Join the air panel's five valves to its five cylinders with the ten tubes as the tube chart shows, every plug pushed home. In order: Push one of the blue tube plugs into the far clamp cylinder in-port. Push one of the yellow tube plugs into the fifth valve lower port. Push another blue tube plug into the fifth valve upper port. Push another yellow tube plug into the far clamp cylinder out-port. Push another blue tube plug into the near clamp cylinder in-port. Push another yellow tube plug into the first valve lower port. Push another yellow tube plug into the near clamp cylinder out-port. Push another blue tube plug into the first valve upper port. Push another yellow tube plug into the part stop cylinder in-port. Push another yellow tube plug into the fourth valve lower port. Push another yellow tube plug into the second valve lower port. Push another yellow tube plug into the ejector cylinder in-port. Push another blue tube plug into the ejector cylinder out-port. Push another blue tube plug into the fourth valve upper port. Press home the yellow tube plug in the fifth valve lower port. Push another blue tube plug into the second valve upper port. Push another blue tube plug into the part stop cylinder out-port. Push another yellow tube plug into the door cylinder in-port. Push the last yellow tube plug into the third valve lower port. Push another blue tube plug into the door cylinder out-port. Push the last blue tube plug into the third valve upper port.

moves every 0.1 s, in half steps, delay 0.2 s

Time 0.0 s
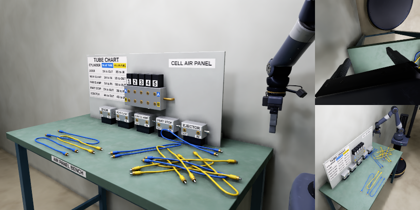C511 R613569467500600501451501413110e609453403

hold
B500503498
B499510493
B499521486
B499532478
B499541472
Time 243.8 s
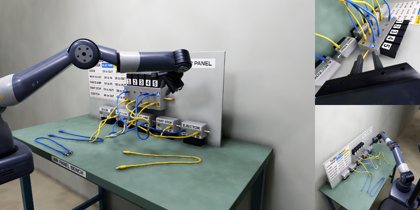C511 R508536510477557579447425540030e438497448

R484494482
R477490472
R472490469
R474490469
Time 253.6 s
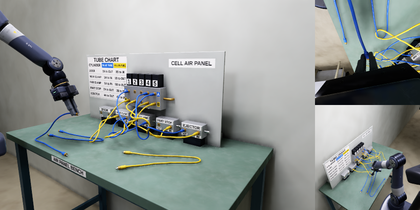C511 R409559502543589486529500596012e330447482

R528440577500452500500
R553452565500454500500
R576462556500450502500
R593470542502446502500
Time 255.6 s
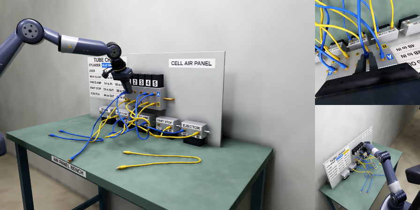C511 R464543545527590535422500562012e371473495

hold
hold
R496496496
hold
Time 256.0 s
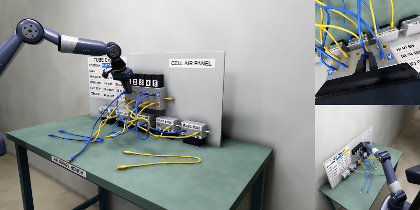C511 R464543545527590535422500562012e370473495

R498498498
hold
hold
hold
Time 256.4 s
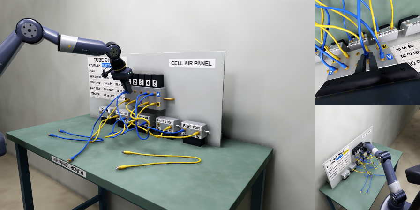C511 R464543545527590535422500562012e370473494

R502498502502498498500
R507498505
R509500509504498498500
R511500513504496498500
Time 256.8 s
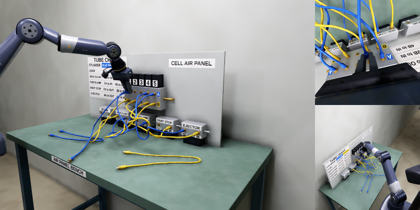C511 R464543545528589535421500562012e370473494

R511498513
R509498513
R509496513
R512496515
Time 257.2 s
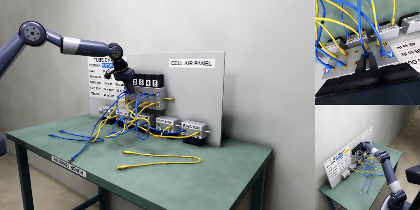C511 R467544547528588537420500560012e373476495

R512496515
R512496515
hold
hold
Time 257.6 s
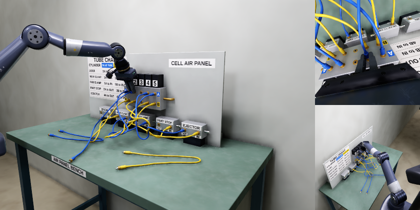C511 R468544549527589537420499560012e375479497

R502496502
R496498496
R495498494
hold
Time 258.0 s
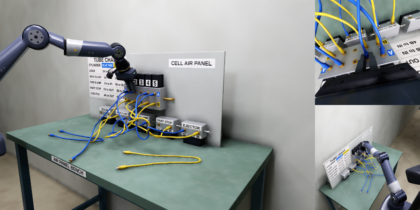C511 R468544549527589537420500560012e375479497

R496496496500500500500
hold
hold
R498498498500500500516
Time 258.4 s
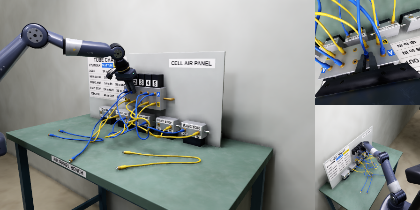C511 R468544549529588538420500560012e374477496

R498496498
R495488494
R491478491
R486464485
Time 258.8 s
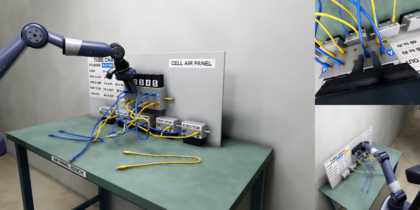C511 R468543549529588537420500560028e374477496

R486456481
R486460481
R489472487
R493484493
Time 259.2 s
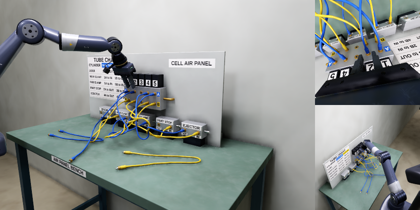C511 R466536546529588537420500560028e371474494

hold
hold
hold
R496492496
R495486494
